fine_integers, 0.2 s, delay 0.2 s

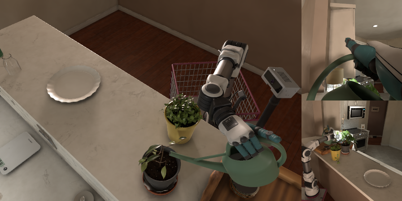R 764 -210 287, 74 52 -44, 63 -28 73, 0, tips 65 95 79, 23 44 58, 5 45 54, -12 43 53. Camera 1027 -514 840, -66 4 -75, 7 100 0
76428,-20974,28659,18066,17637,15607,0,6513,9520,7917,2287,4384,5791,485,4454,5438,-1186,4301,5264

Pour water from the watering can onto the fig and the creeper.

76841,-21437,29793,18283,17304,16363,0,6477,9535,7929,2331,4548,5557,489,4625,5221,-1219,4475,5174
